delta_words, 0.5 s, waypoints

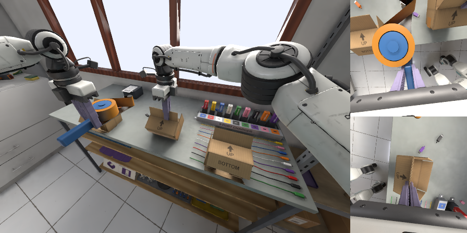R -37 336 432, 0 100 1, 36 -1 93, 2. L -309 294 335, 0 100 1, 94 0 -35, 22. Base. Head -7 38. Camera 479, 0 61 79, 100 0 0

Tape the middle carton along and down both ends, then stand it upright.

R right 7 down 6 away 4 tipaway 17 tipright 7 close 2 L up 1 tipaway 1 close 22 B500500500
